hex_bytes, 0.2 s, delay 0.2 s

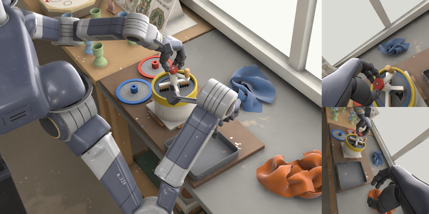R 82 953 900, 0 100 0, 22 0 98, 28, tips 15 25 124, 23 68 125, 6 68 125, -10 40 66, -21 39 60. L -27 1049 1259, 0 100 0, -74 0 -67, 18, tips 8 -31 123, 26 -65 125, 4 -63 124, -10 -43 56, -22 -41 51. Base. Camera 1253, -4 70 72, 100 6 0

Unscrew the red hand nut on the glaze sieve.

800800800800800800B488008008008008008008008008008008008008008008008048008007FE7FC74EF9E8087F17F37FF8127F58057E4802800800800800800800800800800
